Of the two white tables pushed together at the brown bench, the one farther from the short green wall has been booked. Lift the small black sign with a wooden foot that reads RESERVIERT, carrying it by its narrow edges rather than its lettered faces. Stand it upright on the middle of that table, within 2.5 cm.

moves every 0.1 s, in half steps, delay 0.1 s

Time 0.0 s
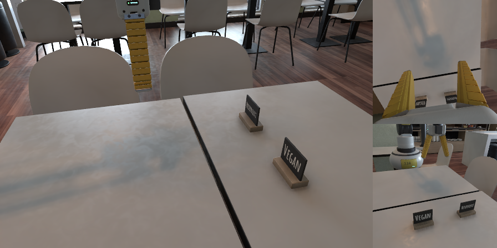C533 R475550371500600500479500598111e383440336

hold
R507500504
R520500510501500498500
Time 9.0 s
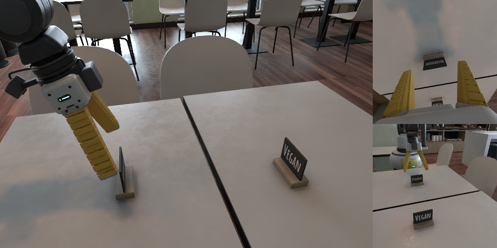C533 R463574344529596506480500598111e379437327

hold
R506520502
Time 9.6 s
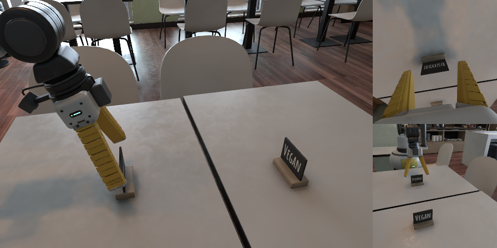C533 R466583345529596506480500598111e386441329

R506522502
R502510501
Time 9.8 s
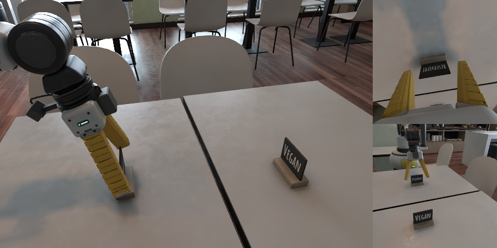C533 R467586345528596506480500598111e390444330

hold
hold
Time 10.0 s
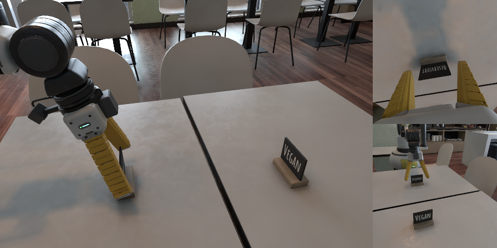C533 R467587345528596506480500598111e392445330

R500500500500500500460
R500500500500500500460
R500500500500500500460
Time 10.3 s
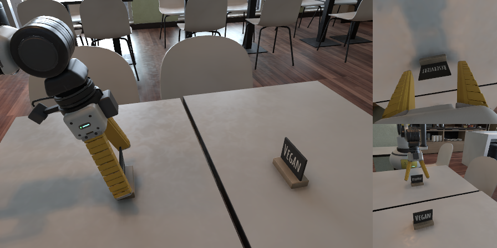C533 R467587345528596506480500598111e392445330

hold
hold
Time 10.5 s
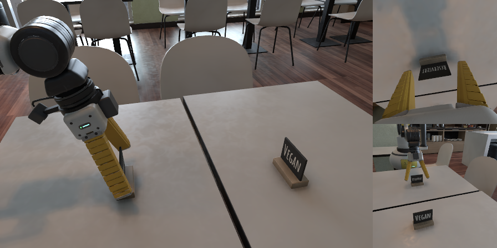C533 R467587345528596506480500598103e392445330

R500500500500500500474
hold
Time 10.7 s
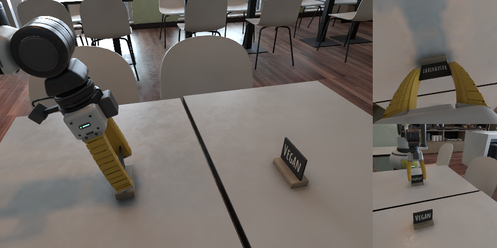C533 R467587345528596506480500598074e392445330

hold
hold
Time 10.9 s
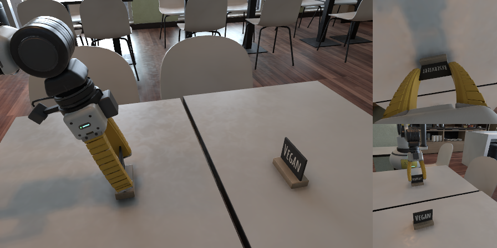C533 R467587345528596506480500598074e392445330

hold
hold
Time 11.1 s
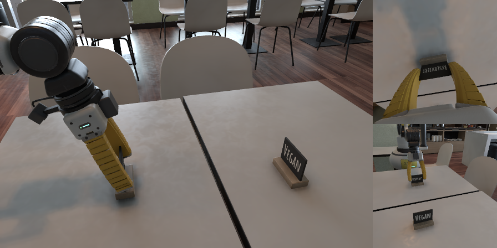C533 R467587345528596506480500598073e392445330

hold
R500490500
R498480499
R494468498
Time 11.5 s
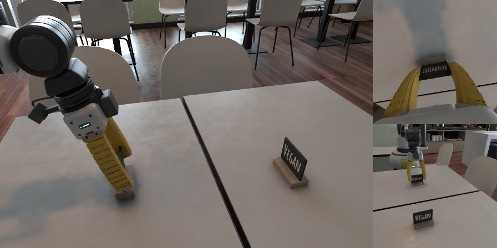C533 R467586345528596506480500598073e391445330

R491460495
R472460488
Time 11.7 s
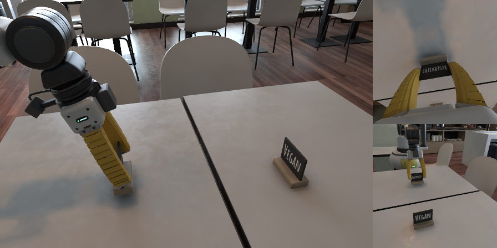C533 R467583345528596506480500598073e388442329

R453468483
R444486478
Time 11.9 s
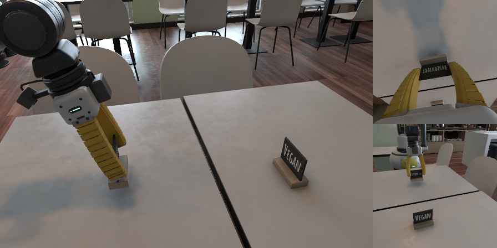C533 R464579344528596506480500598073e383439328

R448506479
R464520486
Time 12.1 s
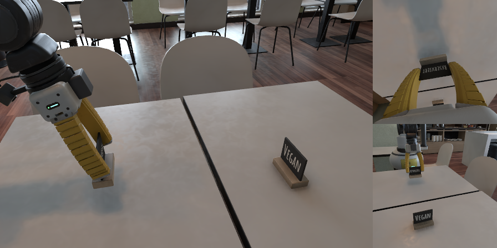C533 R458577341529596506480500598073e378437326

R477528492
R490526497
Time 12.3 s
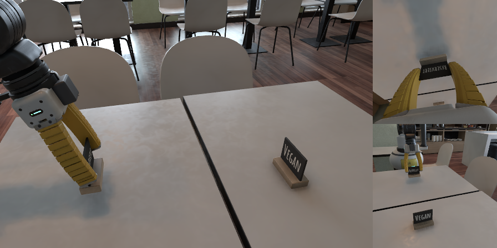C533 R454578340529596506480500598073e378437326

R496518499
R498510499
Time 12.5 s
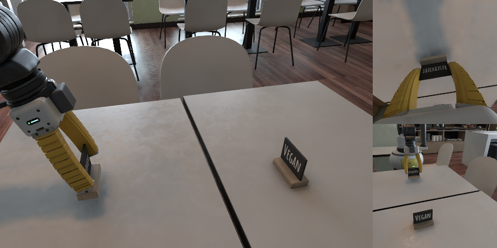C533 R452581339529596506480500598073e381438327

hold
hold
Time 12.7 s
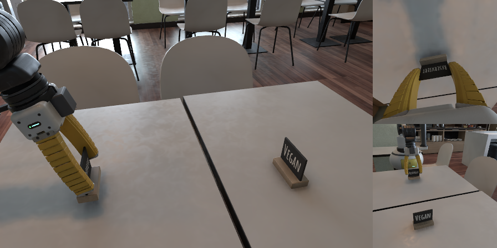C533 R452583339529596506480500598073e382439327

R500510500
R500518500
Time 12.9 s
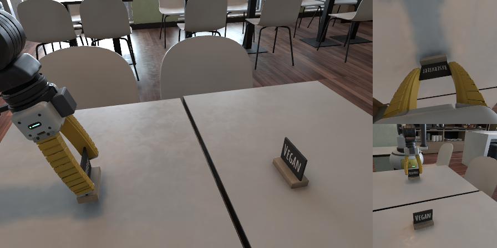C533 R452583339528596506480500598073e382439327

R502520501
R500514500
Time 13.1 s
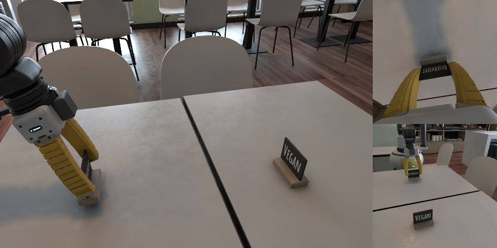C533 R452585339529596506480500598073e384440327

R500508500
R500504500500500500537
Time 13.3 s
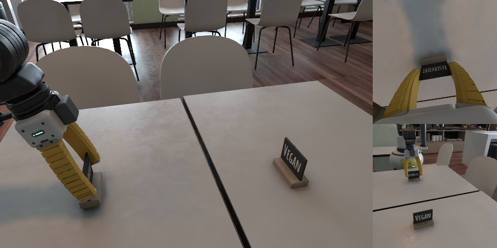C533 R452587339529596506480500598073e386441328

R500502500
hold
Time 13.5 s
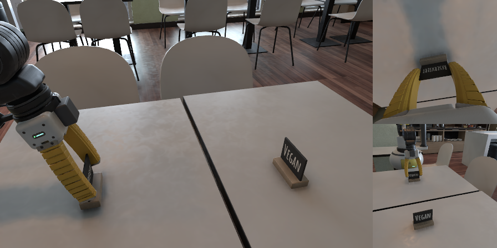C533 R452587339529596506480500598073e387442328

hold
hold
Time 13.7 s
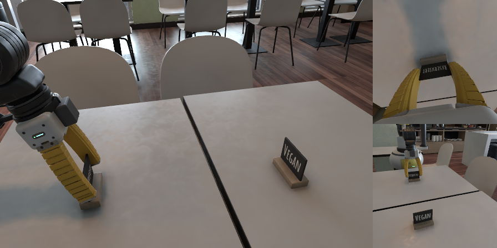C533 R452587339529596506480500598077e387442328

hold
R500498500
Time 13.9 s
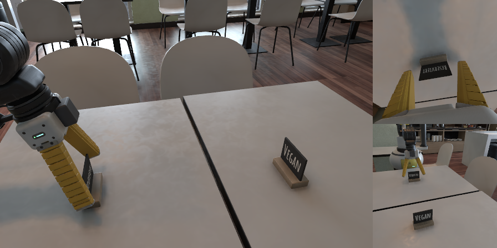C533 R452587339529596506480500598111e387442328

R500484500
R498468499
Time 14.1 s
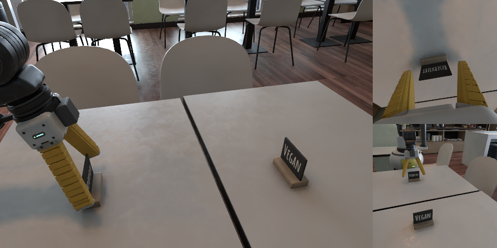C533 R452587339529596506480500598111e387442328

R494444498
R492428498
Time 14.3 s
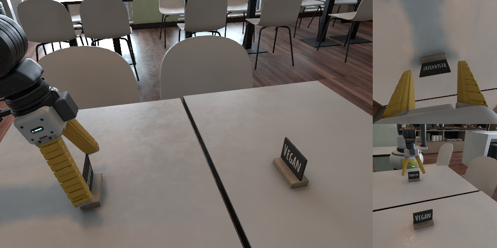C533 R452584339528596506480500598111e383439327

R490422499
R490422499
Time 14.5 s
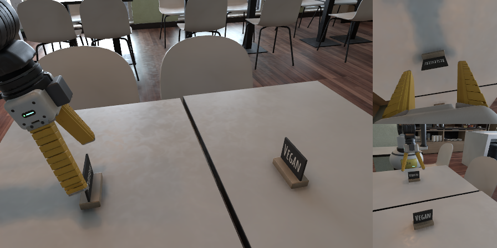C533 R451578339528596506480500598111e374435325

R490434497
R490450497
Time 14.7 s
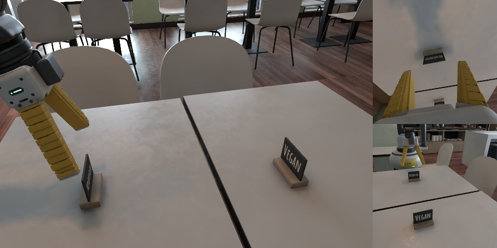C533 R450569339528596505480500598111e363431324

R496472499
hold
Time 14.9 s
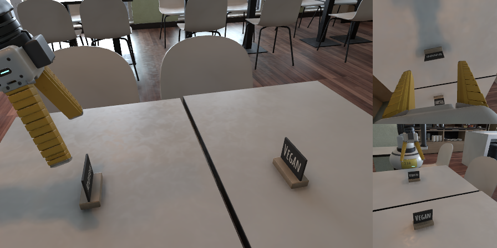C533 R449562339528596506480500598111e356429322

hold
hold
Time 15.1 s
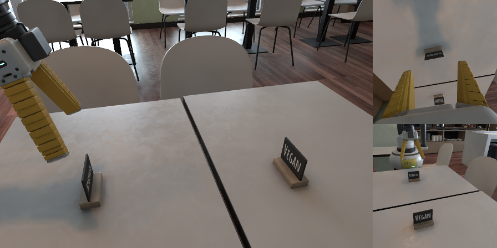C533 R449560339528596506480500598111e355429322

hold
hold
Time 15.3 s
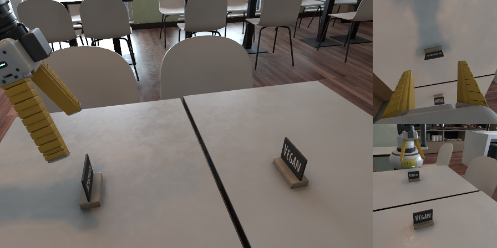C533 R449560339528596506480500598111e355429322

hold
hold
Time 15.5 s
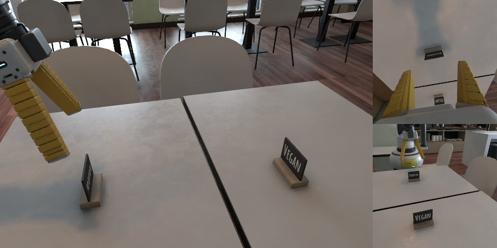C533 R449560339528596506480500598111e355429322

hold
hold
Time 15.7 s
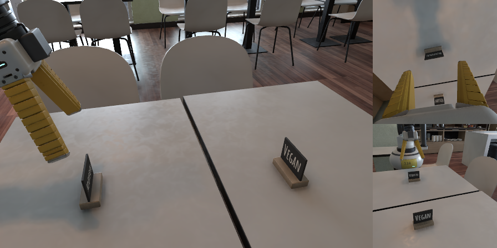C533 R449560339529596506480500598111e355429322

hold
hold
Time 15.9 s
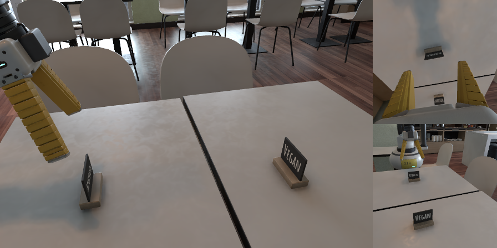C533 R449560339529596506480500598111e355429322

done
